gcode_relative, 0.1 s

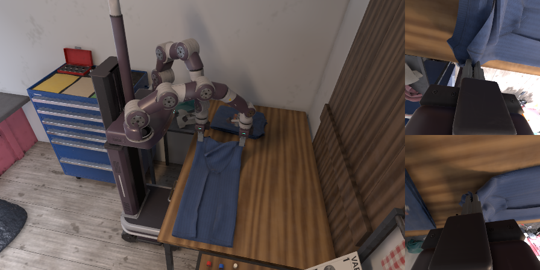R 545 38 934, 0 0 -100, 0 -100 0, 4. L 316 28 936, 0 0 -100, -1 -100 0, 8. Base. Camera 499 -1055 1865, -12 76 -64, 98 19 3

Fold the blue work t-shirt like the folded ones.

T1 G91 G1 X0.0 Y0.0 Z0.0 A0.0 B0.0 C0.0 S0.0
T2 G91 G1 X0.0 Y0.0 Z0.0 A0.0 B0.0 C0.0 S7.5
M100 (base) -0.8 -13.0 0.0
